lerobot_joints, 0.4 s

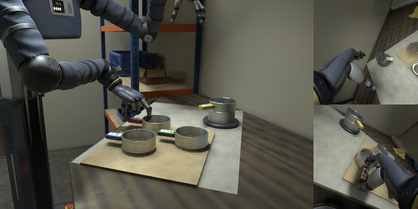R joints 38 14 -96 107 -7 -90 97, 378 47 45, 12 6 -99, 99 0 12, 76, tips 15 1 124, 24 92 125, 6 92 125, -10 40 66, -22 39 60. L joints 49 40 -17 122 47 -115 35, 504 263 397, 0 0 -100, -100 0 0, 96, tips 15 12 123, 21 -106 124, 4 -106 125, -13 -107 122, -28 -104 102. Torso joints 825. Camera 741 -796 348, -31 91 -26, 95 32 1
{"right_j1.pos": 38.3, "right_j2.pos": 14.5, "right_j3.pos": -95.8, "right_j4.pos": 106.8, "right_j5.pos": -7.4, "right_j6.pos": -90.4, "right_j7.pos": 97.4, "right_grip.pos": 79, "right_thumb_x.pos": 15.0, "right_thumb_y.pos": 0.8, "right_thumb_z.pos": 124.5, "right_index_x.pos": 24.0, "right_index_y.pos": 91.9, "right_index_z.pos": 125.1, "right_middle_x.pos": 6.1, "right_middle_y.pos": 92.1, "right_middle_z.pos": 124.8, "right_ring_x.pos": -9.8, "right_ring_y.pos": 40.3, "right_ring_z.pos": 65.8, "right_little_x.pos": -21.7, "right_little_y.pos": 39.0, "right_little_z.pos": 59.9, "left_j1.pos": 49.3, "left_j2.pos": 39.8, "left_j3.pos": -16.6, "left_j4.pos": 122.2, "left_j5.pos": 46.8, "left_j6.pos": -114.9, "left_j7.pos": 35.5, "left_grip.pos": 100, "left_thumb_x.pos": 15.1, "left_thumb_y.pos": 12.0, "left_thumb_z.pos": 123.1, "left_index_x.pos": 21.1, "left_index_y.pos": -105.7, "left_index_z.pos": 124.2, "left_middle_x.pos": 4.0, "left_middle_y.pos": -106.2, "left_middle_z.pos": 125.3, "left_ring_x.pos": -12.5, "left_ring_y.pos": -106.9, "left_ring_z.pos": 121.5, "left_little_x.pos": -28.2, "left_little_y.pos": -104.4, "left_little_z.pos": 102.2, "t1.pos": 824.9}

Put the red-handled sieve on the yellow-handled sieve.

{"right_j1.pos": 38.3, "right_j2.pos": 14.5, "right_j3.pos": -95.7, "right_j4.pos": 106.9, "right_j5.pos": -7.4, "right_j6.pos": -90.5, "right_j7.pos": 97.4, "right_grip.pos": 53, "right_thumb_x.pos": 15.0, "right_thumb_y.pos": 12.2, "right_thumb_z.pos": 124.5, "right_index_x.pos": 23.5, "right_index_y.pos": 81.0, "right_index_z.pos": 125.2, "right_middle_x.pos": 6.1, "right_middle_y.pos": 79.6, "right_middle_z.pos": 124.8, "right_ring_x.pos": -9.9, "right_ring_y.pos": 40.4, "right_ring_z.pos": 65.6, "right_little_x.pos": -21.5, "right_little_y.pos": 39.0, "right_little_z.pos": 60.0, "left_j1.pos": 49.3, "left_j2.pos": 39.9, "left_j3.pos": -16.6, "left_j4.pos": 122.2, "left_j5.pos": 46.8, "left_j6.pos": -114.9, "left_j7.pos": 35.5, "left_grip.pos": 100, "left_thumb_x.pos": 15.1, "left_thumb_y.pos": 12.0, "left_thumb_z.pos": 123.1, "left_index_x.pos": 21.1, "left_index_y.pos": -105.7, "left_index_z.pos": 124.2, "left_middle_x.pos": 4.0, "left_middle_y.pos": -106.2, "left_middle_z.pos": 125.3, "left_ring_x.pos": -12.5, "left_ring_y.pos": -106.9, "left_ring_z.pos": 121.5, "left_little_x.pos": -28.2, "left_little_y.pos": -104.4, "left_little_z.pos": 102.2, "t1.pos": 824.9}
